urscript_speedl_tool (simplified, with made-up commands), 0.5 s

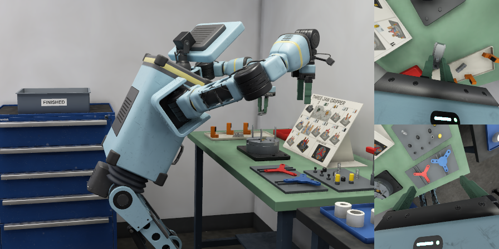R 415 177 1630, 1 100 0, -3 0 -100, 110. L 381 309 2294, 0 100 1, -88 0 48, 18. Base. Camera 487, 0 17 99, 100 -1 0

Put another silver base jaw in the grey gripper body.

right: speedl(in_tool([0.000, 0.000, 0.000, 0.00, 0.00, 0.00]), a=5)
right: rq_move(0)
left: speedl(in_tool([0.151, -0.092, 0.099, 0.00, 0.00, -0.37]), a=5)
left: rq_move(234)
set_base([0.000, 0.000, 0.000])
